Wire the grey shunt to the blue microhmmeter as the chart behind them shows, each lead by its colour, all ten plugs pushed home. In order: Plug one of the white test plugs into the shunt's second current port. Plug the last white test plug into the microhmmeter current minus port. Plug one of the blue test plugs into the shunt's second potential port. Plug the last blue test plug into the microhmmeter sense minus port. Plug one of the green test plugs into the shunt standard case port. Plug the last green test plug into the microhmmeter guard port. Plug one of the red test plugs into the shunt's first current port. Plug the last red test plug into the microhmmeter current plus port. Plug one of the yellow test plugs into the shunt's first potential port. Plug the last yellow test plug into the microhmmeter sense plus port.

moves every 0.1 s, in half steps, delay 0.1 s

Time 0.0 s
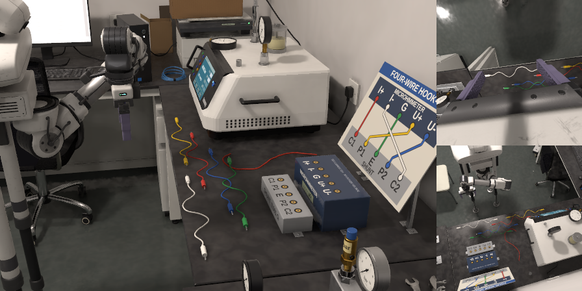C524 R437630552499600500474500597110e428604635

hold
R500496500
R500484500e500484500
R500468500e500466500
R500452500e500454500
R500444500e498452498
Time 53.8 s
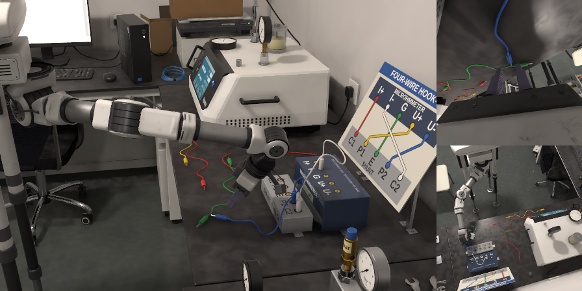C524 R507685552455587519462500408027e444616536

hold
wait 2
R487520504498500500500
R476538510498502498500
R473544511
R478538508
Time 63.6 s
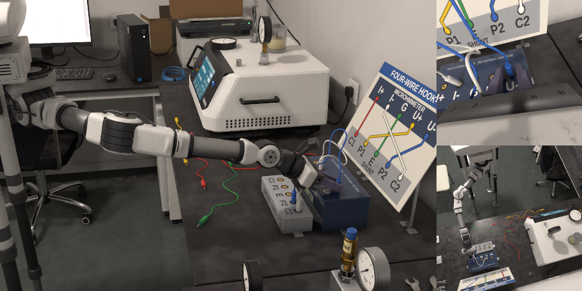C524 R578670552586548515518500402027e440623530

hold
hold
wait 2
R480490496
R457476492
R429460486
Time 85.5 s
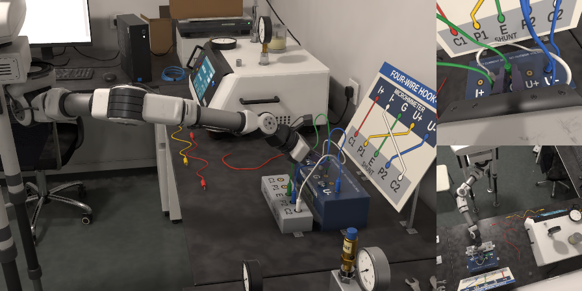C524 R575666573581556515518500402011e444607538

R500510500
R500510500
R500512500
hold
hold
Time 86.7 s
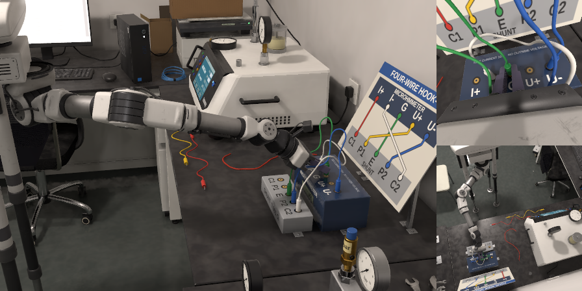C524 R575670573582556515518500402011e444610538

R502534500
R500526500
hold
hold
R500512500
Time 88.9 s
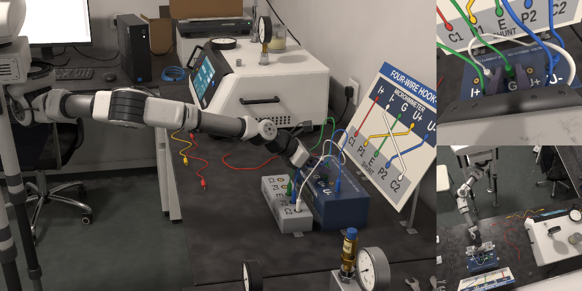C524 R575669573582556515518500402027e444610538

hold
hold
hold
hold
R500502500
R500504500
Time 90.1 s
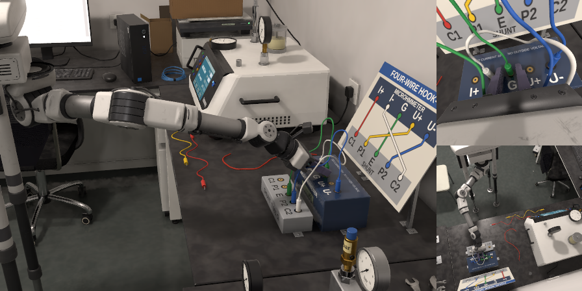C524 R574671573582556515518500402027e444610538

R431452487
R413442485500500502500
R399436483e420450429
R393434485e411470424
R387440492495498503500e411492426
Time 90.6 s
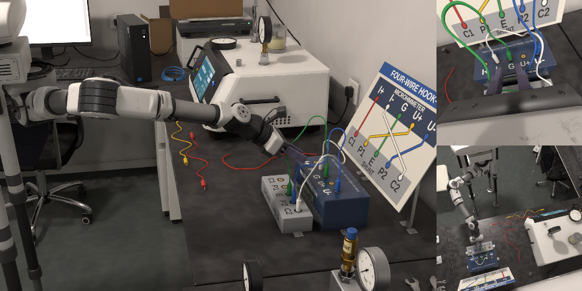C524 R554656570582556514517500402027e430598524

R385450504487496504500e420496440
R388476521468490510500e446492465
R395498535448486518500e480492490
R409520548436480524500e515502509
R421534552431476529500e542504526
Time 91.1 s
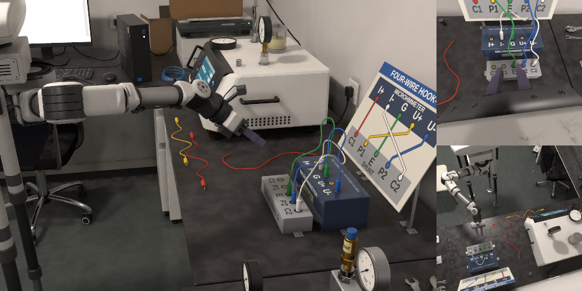C524 R525648574576565503526475407027e414596512

R429544553432474534500e557504540
R432546556434472536500e567500554
R438550557437470541500e573498565
R440550558440468545500e577506574
R442552558444466548500e575504584
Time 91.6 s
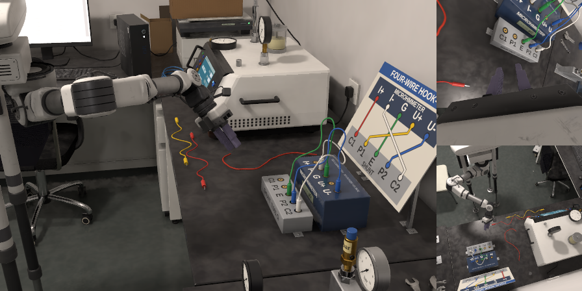C524 R508660588556580477559442443027e428596522

R443554560447466551500
R446552559453466554500
R448552557456466557500
R448554557460466559500e556516602
R451554556466468561500e549524603
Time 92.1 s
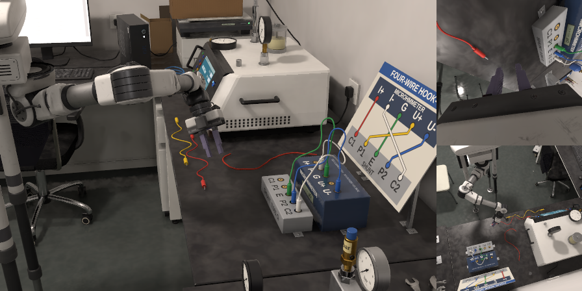C524 R493674603527584453593464491027e445597546

R458550549474474552500
R466544538482480539500
R479534522492488523500
R490524510496496509500e506504522
R496512501
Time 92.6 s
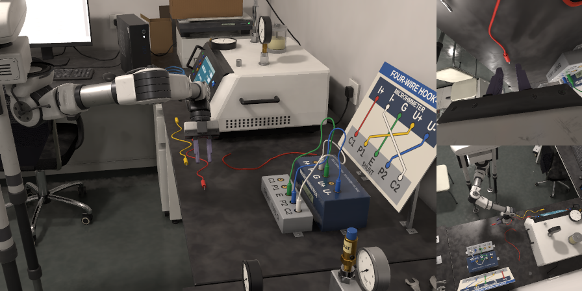C524 R485685613508580441599500512027e454605566

R500502500500500500500
hold
hold
R500500500
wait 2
R500510492504498501500
R500520480508496502500
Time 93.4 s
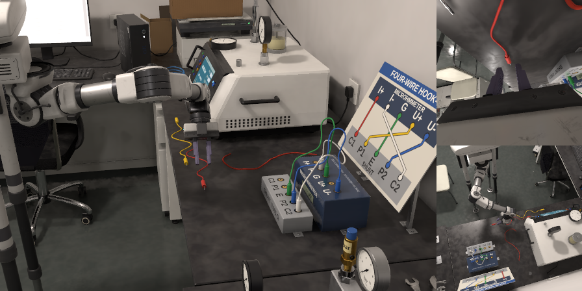C524 R484686613508580441599500513027e454604567

R501534465508496502500
R502542460506498501500
R502538468
R499528482
R500522490
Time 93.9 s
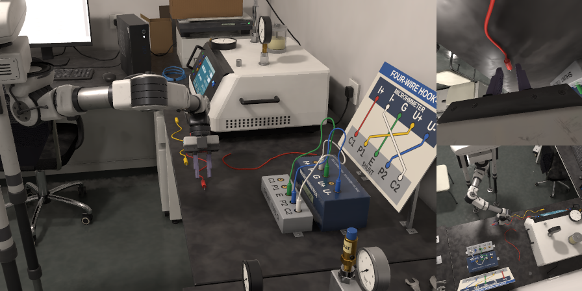C524 R485695605508583445599500515027e453607559

R500520490
R502516492
R501514496
hold
hold
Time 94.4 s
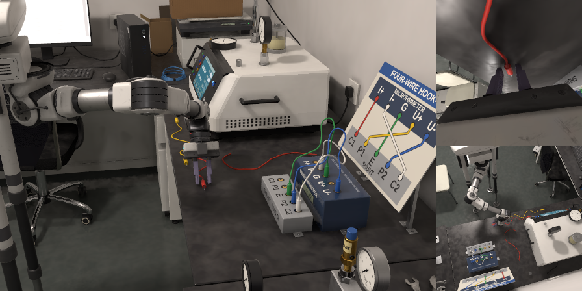C524 R485698603508583445599500515027e453609558

R500506500502500500473
hold
hold
hold
hold
hold
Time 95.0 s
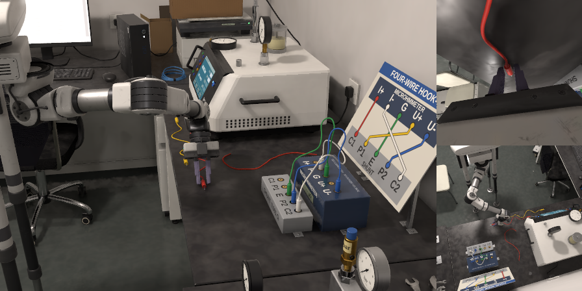C524 R485698603508583446599500515014e453609558

hold
hold
R500506498500500500500
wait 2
R507500477
R512494449
R518482418
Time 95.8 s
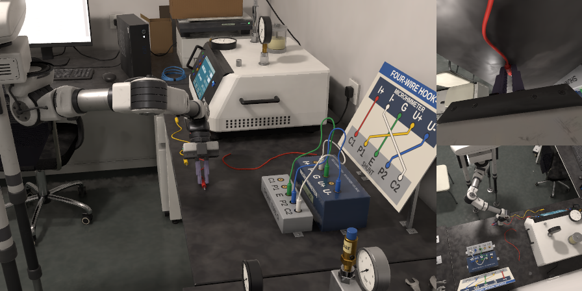C524 R485698603508583445599500515011e453609557

R522472398
R529466383
R533464382500502498500
R544458399508512481500
R554454423515522462500
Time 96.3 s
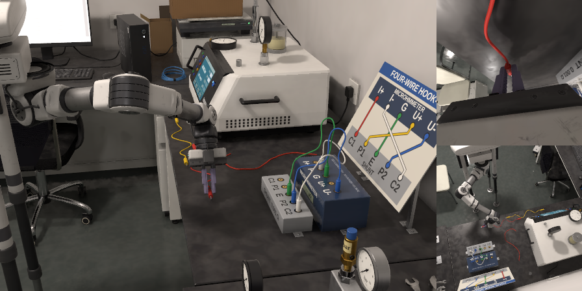C524 R492692575509584446599499514011e443601539

R557456456527532446500
R555462488536538440500e452498444
R555466511543542437500e459514449
R553468520546542440500
R552470526551540445500
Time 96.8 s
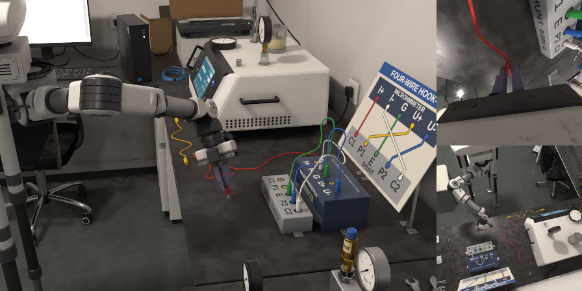C524 R506681566534586462588457479011e430597525

R553472533557540448500
R554474537562538451500
R553474541566536456500
R555476543569534460500
R561478544572532465500
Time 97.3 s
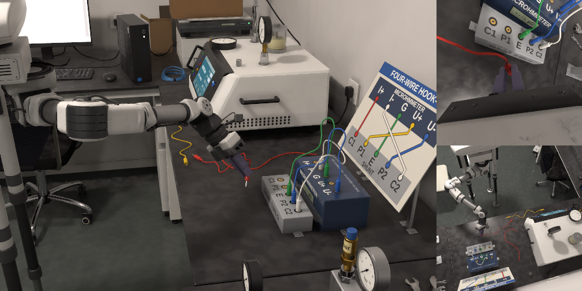C524 R520673574562577488548450427011e424610515

R568486548573530469500
R574492547570526473500
R576506539550516481500
R570518530528506491500
R551518518511502496500
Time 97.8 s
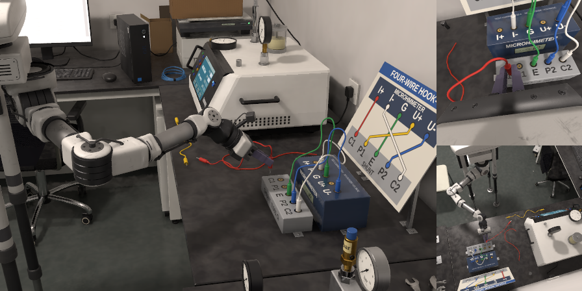C524 R538670585580559512518495402011e425636515

R529514510
R511508504
R504504501
hold
hold
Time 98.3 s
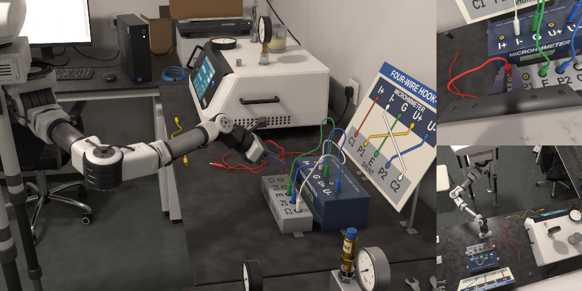C524 R545673588581557514517500402011e429640520

hold
hold
hold
R498508508500500498500
R495516513503500496500
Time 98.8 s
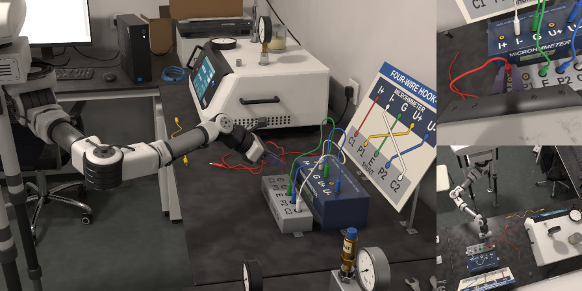C524 R545673588581557514518500402011e429640520

R495520513
R497518507
R499514504e502502502
R500512500
R500510500
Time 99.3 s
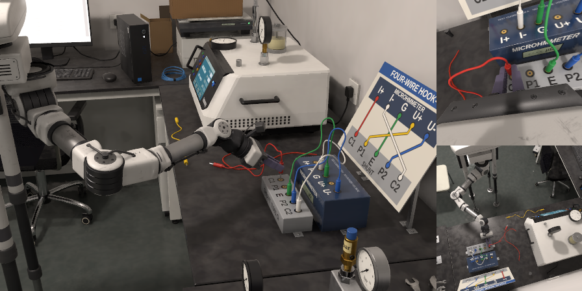C524 R544678590582556515518501402011e429644521

R500512500
R500512500
R500512500
hold
hold
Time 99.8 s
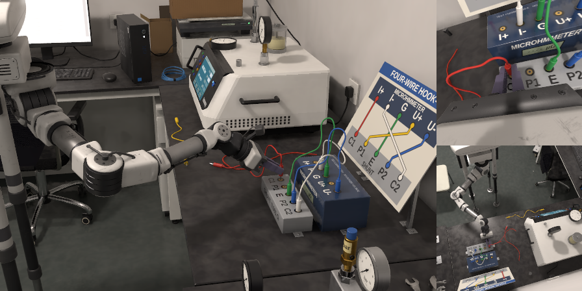C524 R544680590582555515517501402011e429645521

hold
hold
R502514502
R502524502
R502534502
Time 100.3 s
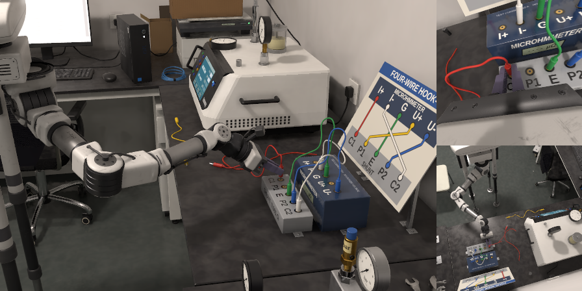C524 R544681590582556515517500402011e429645521

R500532502
R500534500
R502528500
hold
hold
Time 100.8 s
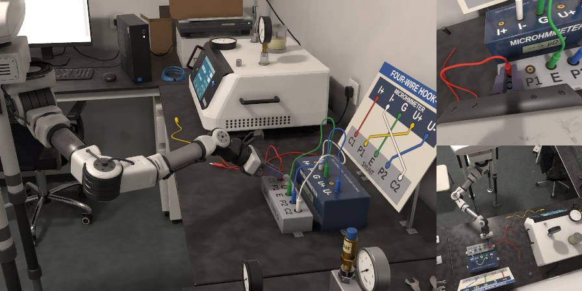C524 R544683590583554515518501402011e428649521

R502512502
R502500502
R500498502
hold
hold
hold
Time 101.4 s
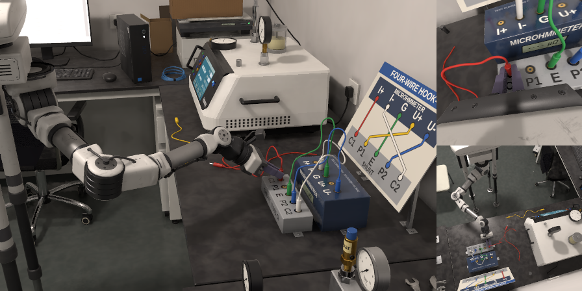C524 R544683590582556515517501402011e428647521

R500496502500500500516
hold
hold
hold
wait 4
R500502498
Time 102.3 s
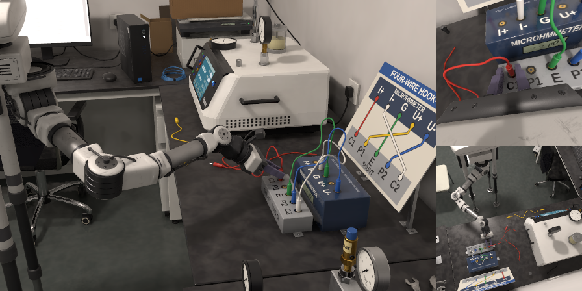C524 R544682591582556515517500402027e429647521

hold
hold
hold
R480488496e489490486
R456474494e477484473
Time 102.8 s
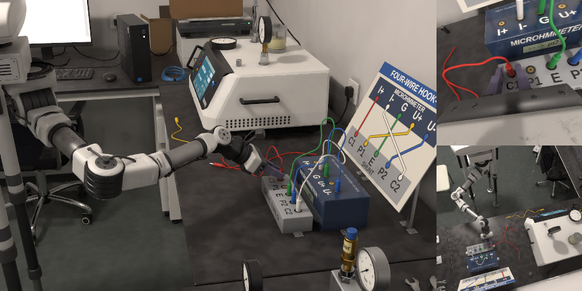C524 R544683590582556515517501402027e429647521

R435460500503500507500e472476468
R424460512507502518500e477466471
R433478528514504533500
R449498541519504549500
R462508550520506555500
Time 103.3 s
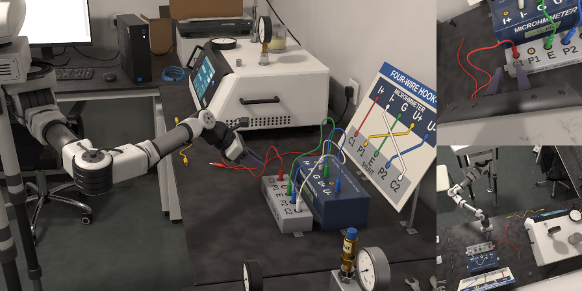C524 R528675593572567518515510402027e424641515

R466510550518508556500
R468512551515508558500
R470512551513510558500
R472512552511512557500
R472512550509512559500
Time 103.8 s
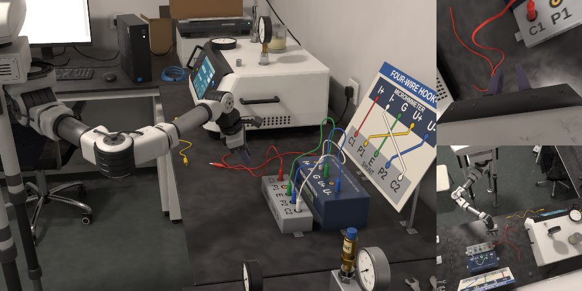C524 R519678606532591525496528404027e436634525

R472512548505512558500
R472512548503512558500
R472510550499514557500
R472510550497514556500
R472510550495512556500
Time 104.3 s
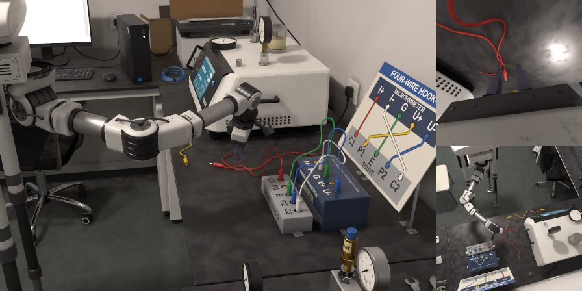C524 R512681619485595527471522407027e449633544

R473512546493512556500
R476512542491510547500
R479512537493506537500
R485512526496502522500
R489514516498502510500
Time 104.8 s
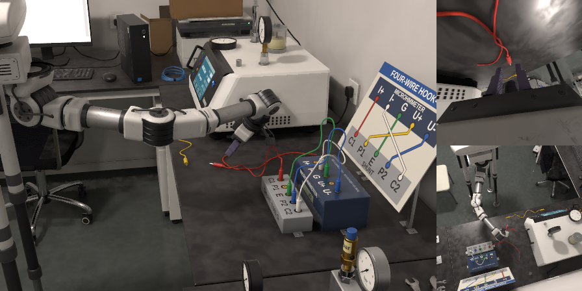C524 R505684629451584525459503409027e456634568

hold
R497504504
hold
hold
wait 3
R484516507498500498494
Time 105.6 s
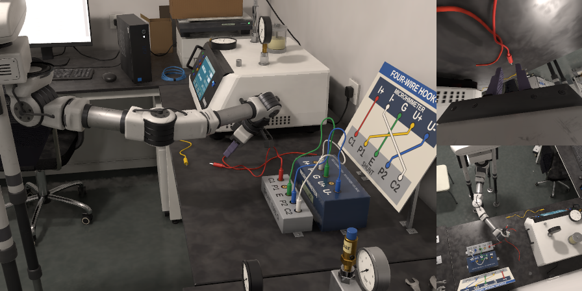C524 R504686632448582525458500409027e457636571

R471534513497502495500
R469540512
R476536510
R480534508
R482532507
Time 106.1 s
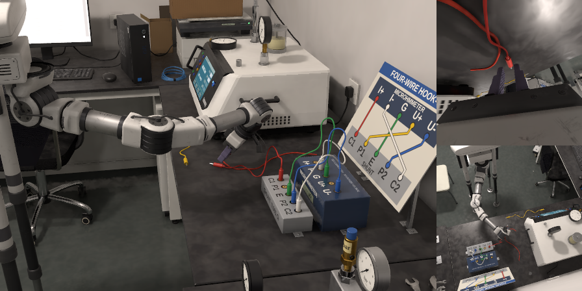C524 R498693634450583524457500410021e455640566

R487530506
R493524503
R498514500
hold
R500506500
